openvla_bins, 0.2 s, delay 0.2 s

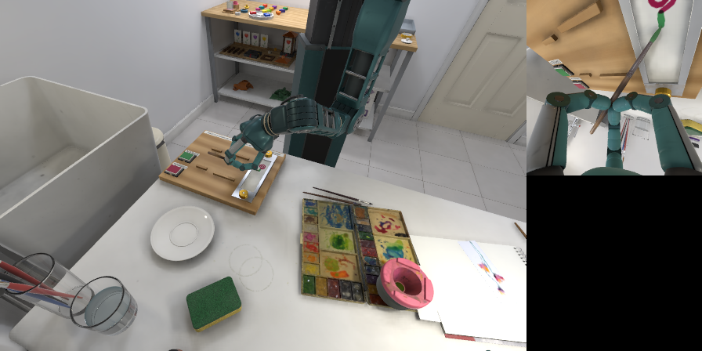R -88 -31 661, -65 64 40, 30 70 -65, 2, tips 0 -15 135, 6 3 136, -6 3 137. Base. Camera 539, 5 -69 -72

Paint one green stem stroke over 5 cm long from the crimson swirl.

126 132 124 128 128 128 0 128 128 128 128 128 128 128 128 128 128 128 128
